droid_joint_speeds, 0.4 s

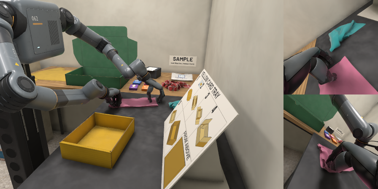R joints 35 38 -86 106 -3 -18 47, 381 124 18, 12 35 -93, 32 88 37, 0, tips 17 43 123, 24 52 125, 6 49 124, -13 49 121. L joints 33 53 -62 98 19 -60 79, 598 221 17, -2 -1 -100, -97 -23 2, 32, tips 17 -23 123, 26 -71 124, 6 -71 124, -15 -71 121. Torso joints 704. Base. Camera 680 -813 444, -14 92 -35, 99 16 1

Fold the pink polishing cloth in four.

[-0.01, -0.01, 0.00, -0.03, -0.01, 0.01, -0.01, 1.00, 0.001, 0.007, -0.004, 0.000, -0.004, -0.002, 0.000, -0.002, -0.003, 0.000, 0.000, 0.000, 0.00, -0.01, 0.00, -0.01, -0.01, 0.00, 0.00, 0.67, 0.000, 0.000, 0.000, 0.000, 0.000, 0.000, 0.000, 0.000, 0.000, 0.000, 0.000, 0.000, 0.000, 0.000, 0.000, 0.000]
